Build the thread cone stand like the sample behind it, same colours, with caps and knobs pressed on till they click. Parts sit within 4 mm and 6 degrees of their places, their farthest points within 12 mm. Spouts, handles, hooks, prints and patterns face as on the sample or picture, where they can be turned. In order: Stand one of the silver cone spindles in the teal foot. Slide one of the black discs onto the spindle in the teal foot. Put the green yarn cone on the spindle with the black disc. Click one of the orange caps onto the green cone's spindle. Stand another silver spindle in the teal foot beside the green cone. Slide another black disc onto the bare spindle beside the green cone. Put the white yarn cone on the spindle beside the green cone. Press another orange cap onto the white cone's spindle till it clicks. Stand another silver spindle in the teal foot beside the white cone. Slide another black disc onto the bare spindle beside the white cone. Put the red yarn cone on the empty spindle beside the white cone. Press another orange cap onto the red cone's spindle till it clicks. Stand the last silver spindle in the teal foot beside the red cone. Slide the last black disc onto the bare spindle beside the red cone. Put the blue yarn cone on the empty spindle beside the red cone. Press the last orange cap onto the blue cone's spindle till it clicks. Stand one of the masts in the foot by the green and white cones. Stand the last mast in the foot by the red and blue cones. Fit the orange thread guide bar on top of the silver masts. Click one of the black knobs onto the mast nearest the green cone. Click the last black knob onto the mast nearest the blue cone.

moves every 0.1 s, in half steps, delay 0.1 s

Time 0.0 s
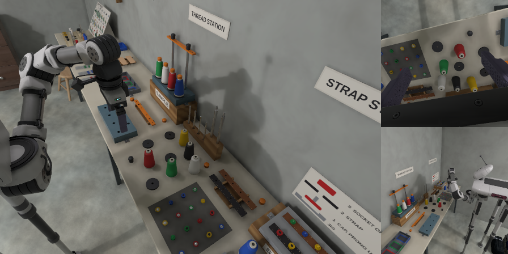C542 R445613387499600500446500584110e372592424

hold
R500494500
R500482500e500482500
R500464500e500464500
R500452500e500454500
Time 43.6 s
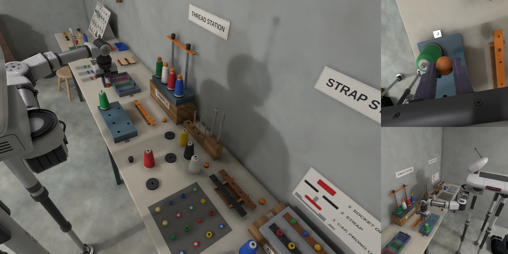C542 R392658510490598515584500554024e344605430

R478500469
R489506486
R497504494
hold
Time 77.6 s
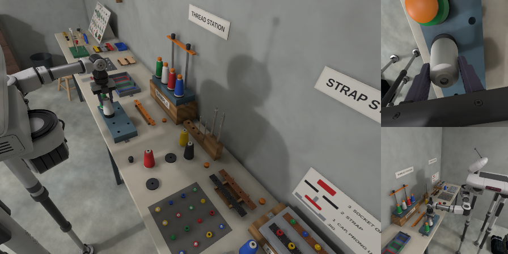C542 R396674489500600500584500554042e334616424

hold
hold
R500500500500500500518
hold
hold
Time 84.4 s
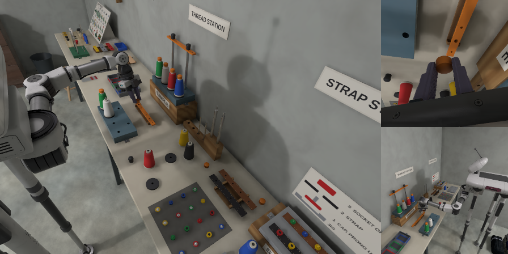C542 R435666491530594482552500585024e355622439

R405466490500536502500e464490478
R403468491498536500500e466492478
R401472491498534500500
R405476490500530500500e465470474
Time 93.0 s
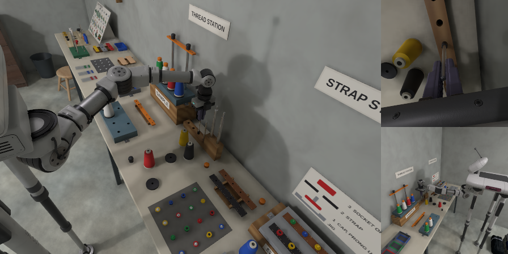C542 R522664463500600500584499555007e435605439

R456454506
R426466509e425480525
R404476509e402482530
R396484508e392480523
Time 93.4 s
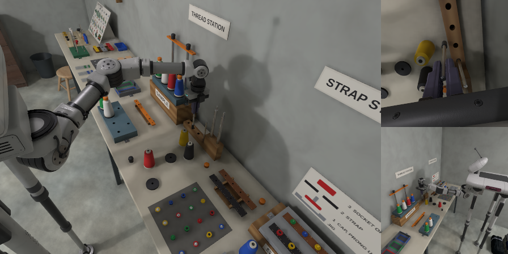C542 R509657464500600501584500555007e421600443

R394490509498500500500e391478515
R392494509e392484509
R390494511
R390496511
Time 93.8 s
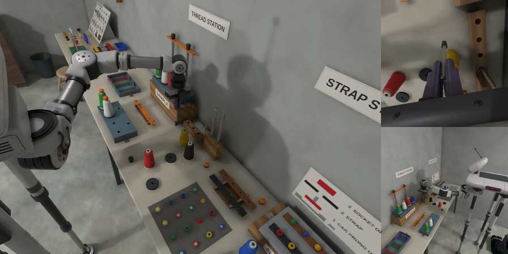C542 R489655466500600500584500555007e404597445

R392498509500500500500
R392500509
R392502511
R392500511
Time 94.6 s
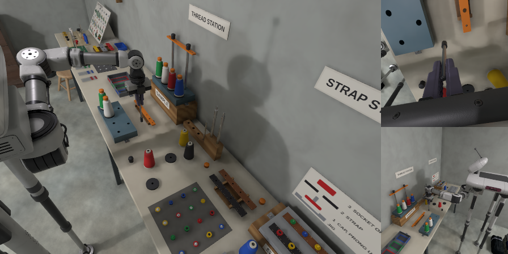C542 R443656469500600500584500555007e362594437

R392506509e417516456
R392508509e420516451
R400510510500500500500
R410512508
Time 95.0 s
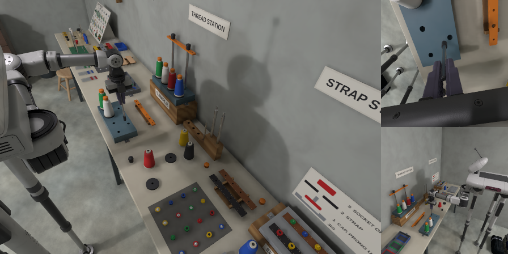C542 R417658471500600500584500555007e341597424

R432516506
R454516504
R478512504
R494504501
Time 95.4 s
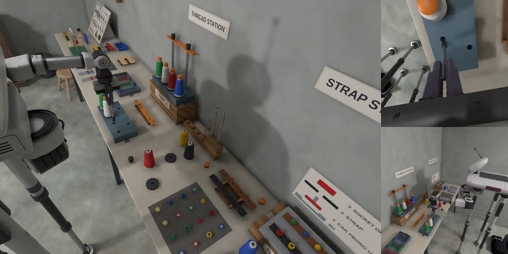C542 R407661472500600500584500555007e334599419

R500500500
hold
R500500500
R498506502
R497512505
R499516504
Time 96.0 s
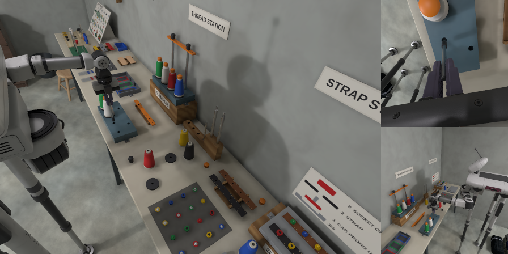C542 R406662473500600500584500555007e334599419

R500514502
R500514502
R500512500
hold
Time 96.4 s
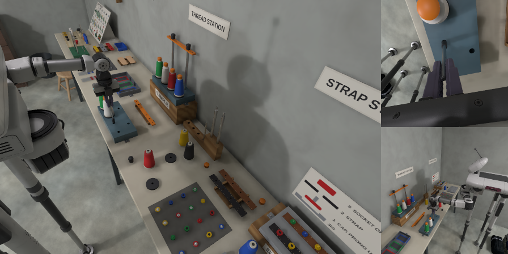C542 R406665473500600500584500555007e334601420

R500502500
hold
R500500500
R500502500
R500514500
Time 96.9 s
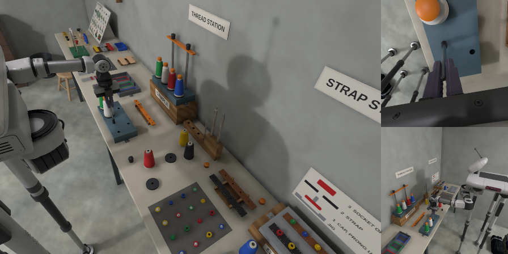C542 R406666473500600500584500555007e334601420

R500530500
R500538500
R500540500500500498500
R500530500
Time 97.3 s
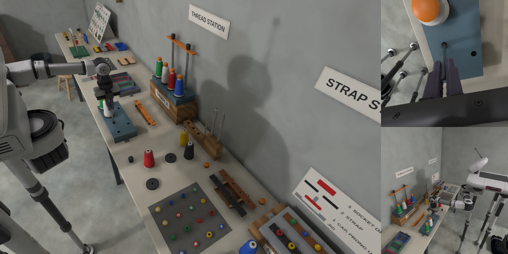C542 R406671473500600500584500555007e334603421

hold
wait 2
R500504500
R500500500500500500519
R500498500
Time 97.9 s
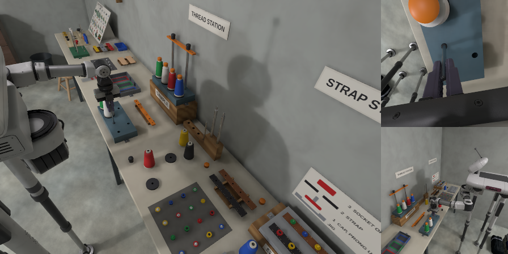C542 R406672473500600500584500555007e334604420

hold
hold
hold
hold
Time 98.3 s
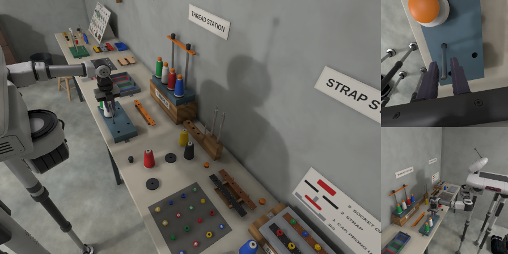C542 R406671473500600500584500555026e334604420

hold
hold
R500472500
R500446500
R502434500
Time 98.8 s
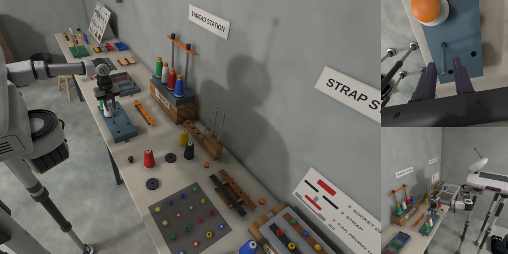C542 R406668473500600500584500555026e334603420

R508440497
R527454483503500504500
R553474468507500505500
R575494454509500505500
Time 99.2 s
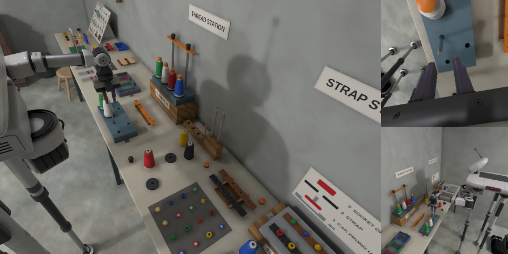C542 R412656470498600502584500555026e337594420

R586510448509500505540e541498537
R592520447509500506540e553504547
R592526447511502506540e564502550
R590528445511500506540e571518555
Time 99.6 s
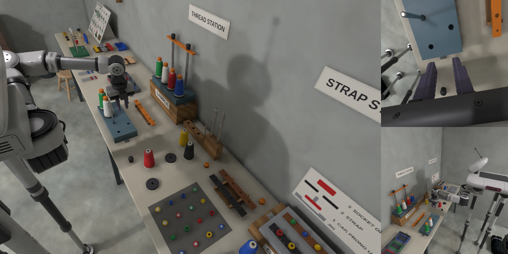C542 R428659460494599508584500555026e344594426

R590532445511500506540e581522557
R588536448512500508538e597512554
R586538448512500508500e608498546
R586542446512500508500
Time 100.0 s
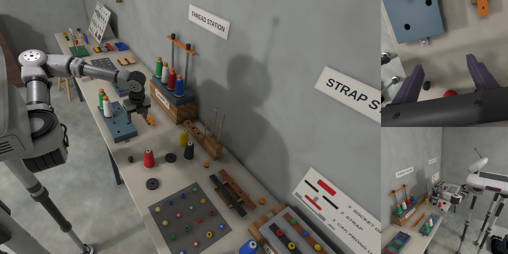C542 R447666450488598517584500555074e362596438

R584546449511500506500
R583548451513500506500
R581552451512500508500
R578556450512502508500
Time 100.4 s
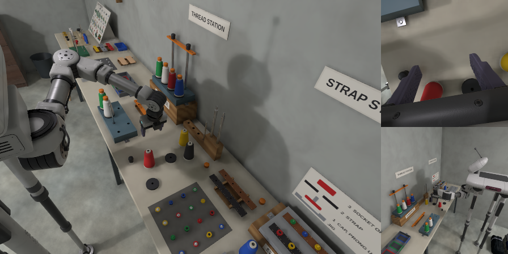C542 R465676439483595526584500555077e387597445

R577558452511502506500
R572562457509500505500
R564564460509500505500
R549558469507500505500
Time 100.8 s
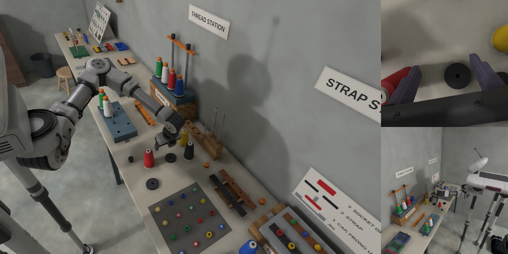C542 R482690429478591534584500555077e419605445

R533548478505500503500
R516528489
hold
hold
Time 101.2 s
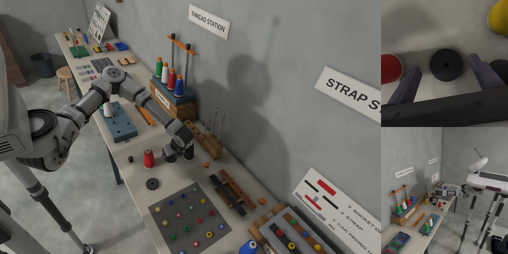C542 R487697426476590536584500555077e428610443

hold
hold
R499510504
R495520507
R497524505
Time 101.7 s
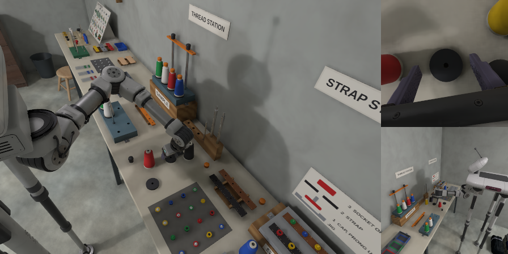C542 R487698427476590536584500555077e427611444

R498520500
hold
R500504500
hold
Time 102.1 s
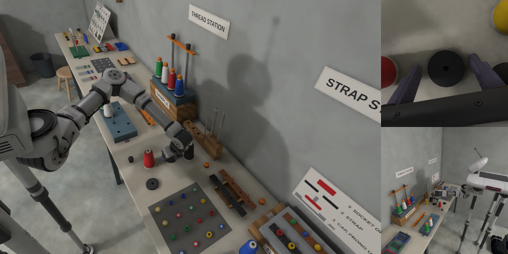C542 R486701427476590536584500555077e427612444

hold
R500500500500500500465
hold
hold
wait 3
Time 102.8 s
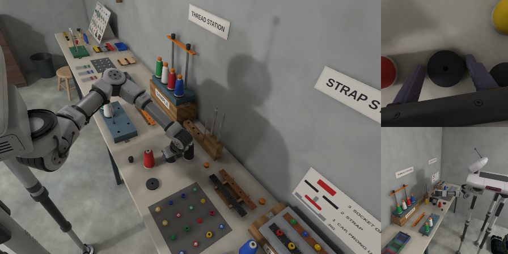C542 R486701427476590536584500555058e427612444

hold
hold
R496474503500500500490
R489446506500500500490
R469424518500500500490
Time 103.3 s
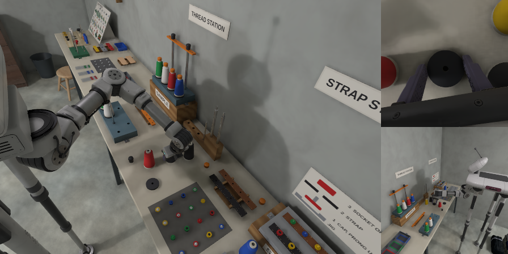C542 R486698427476590536584500555057e425609444

R450418529
R434422538500500500500
R426428542e401452503
R421436545
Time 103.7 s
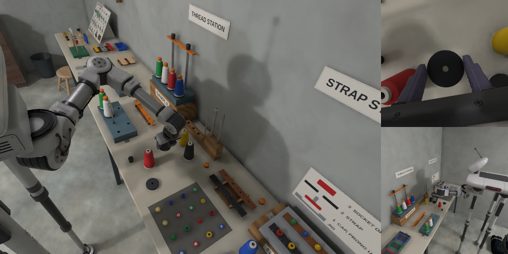C542 R474682433477590536584500554057e407597445

R417440547e388478498
R415446550e384496496
R413450550e384494486
R411454550502500500500
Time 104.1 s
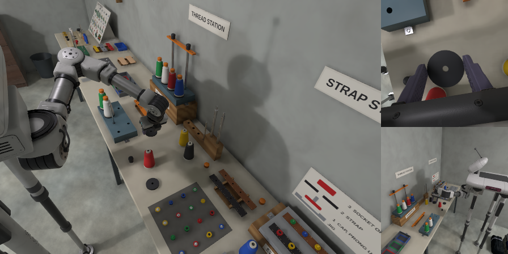C542 R459671441477591536584500554057e389595445

R409456551
R407460551
R407464551
R406470553
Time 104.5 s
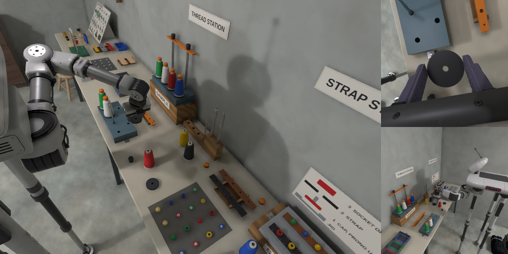C542 R437661453477590536584500554057e360590434

R406472553
R411478550e417526456
R421484545e431546467
R439498533e449538475
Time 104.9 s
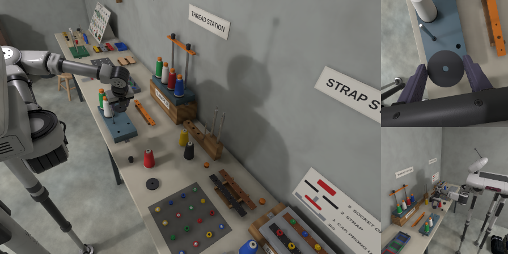C542 R420655462477591536584500554057e346591426

R459504521
R480504512
hold
R500502500
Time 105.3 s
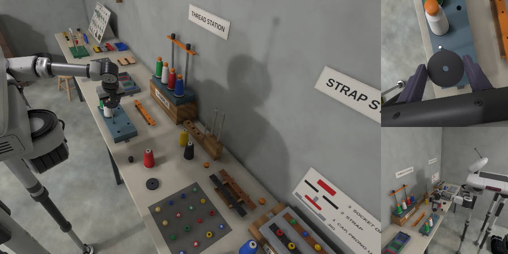C542 R411655467477591536584500554057e338596422

hold
hold
hold
R485504519
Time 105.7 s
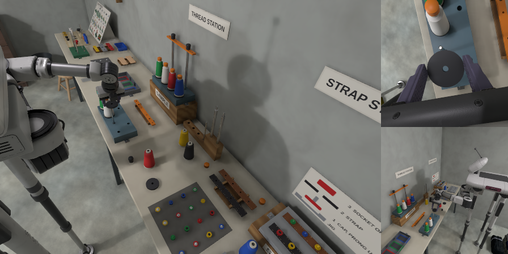C542 R411656467477590536584500554057e338597422

R472508537
R470516538500498500500
R480522526
R490524512
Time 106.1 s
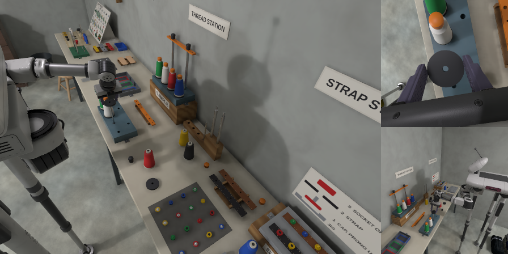C542 R406658473477591535584500555057e336598420

R497524505
R500538500
R502556500
R504574497
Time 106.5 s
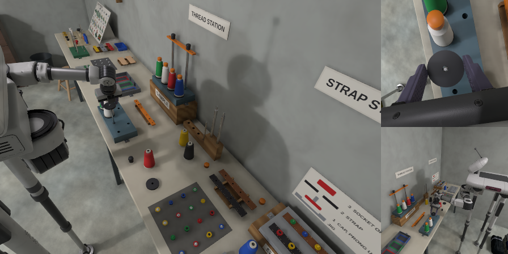C542 R405667475477590536584500555057e335603422

R502584498
R502586498
R502582500
R502566500
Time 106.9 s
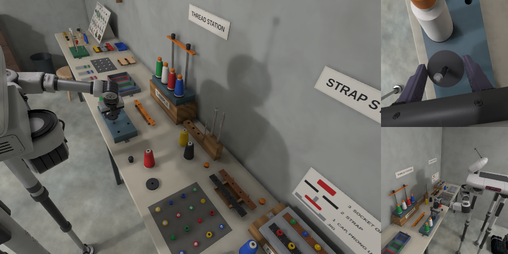C542 R405685475476590536584500555057e336612425

R500548498
R502524498
R502508500
hold
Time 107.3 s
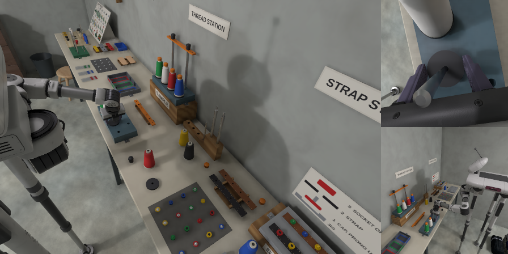C542 R405691475476590536584500555057e337615426

hold
R502502500500502500513
hold
hold
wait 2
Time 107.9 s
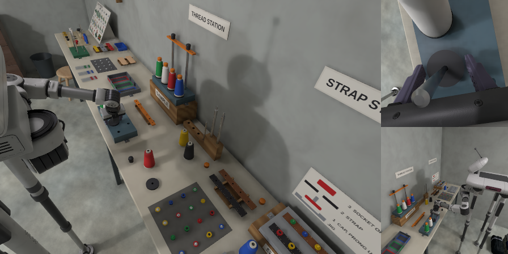C542 R405691474476590536584500554070e337615426

hold
hold
hold
R498470500
R498438500
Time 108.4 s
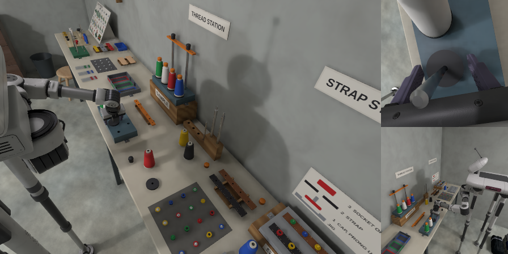C542 R405691474476590536584500554070e337615426

R498410500
R498398500
R498402500
R503418495498498498500
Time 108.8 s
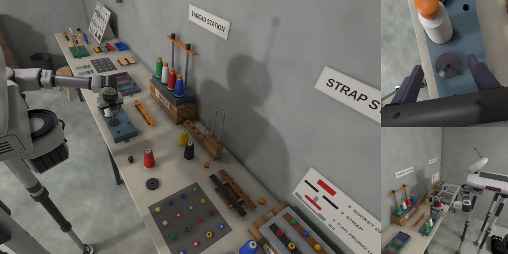C542 R405672474477590536584500554070e335606423

R519440480495498497500
R539458458493500495500
R560478437491500494500
R574492422486500492497
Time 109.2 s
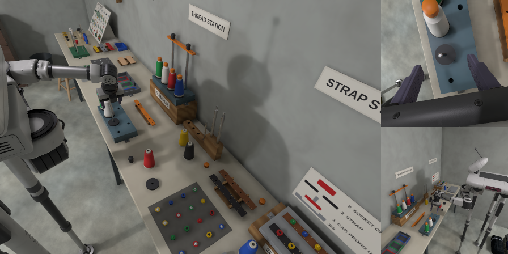C542 R413659466480593532584499555070e338599423

R580504415484500493500
R580508415484500491500
R580514415484500489500
R580516413482500489500
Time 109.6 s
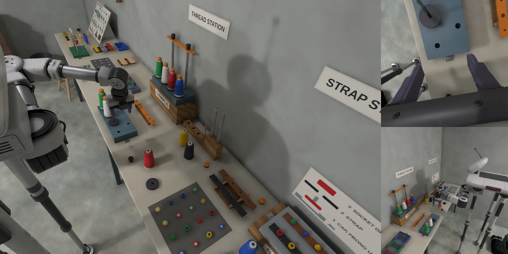C542 R428660451485596523584500555067e345599429

R580518413482500489500e565524543
R580520415482500489500
R580524415484502489500
R579528417484500491500
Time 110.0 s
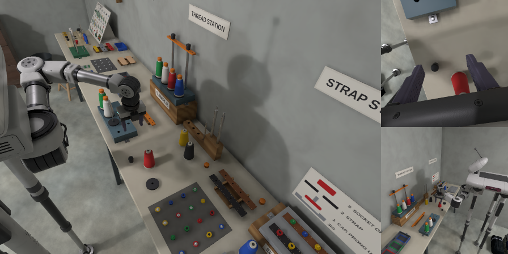C542 R445664433493599511584500555067e358603438

R573532420486500492500
R568534427488500492500
R553534444490500492500
R534532462493500495500
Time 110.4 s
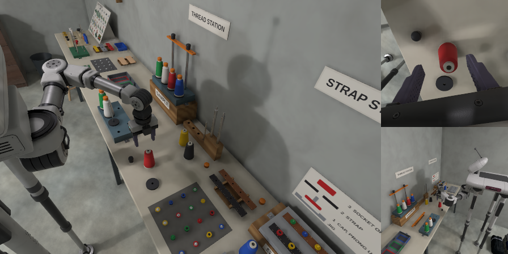C542 R461672416499600502584500555067e377608446

R517518481
R507506493498502498500
hold
hold
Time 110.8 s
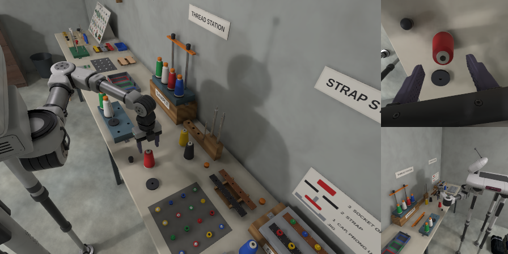C542 R463675413500600500584500554067e380610447

R496520503
R494540503
R494550501e498530502
R498550500e501532504
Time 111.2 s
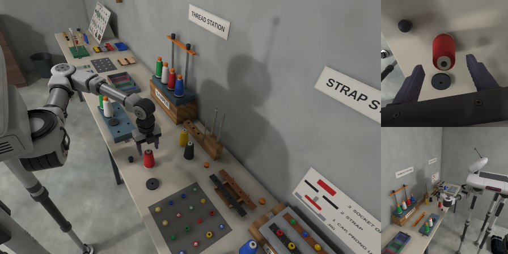C542 R462680414500600500584500554067e379612447

R500546500
R500536500
R500520500
R500506500
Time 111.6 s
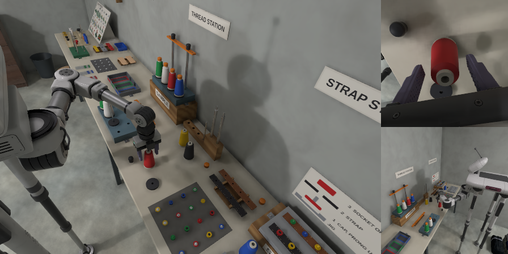C542 R462689414500600500584500554067e380618448

hold
hold
R500500500500500500471
hold
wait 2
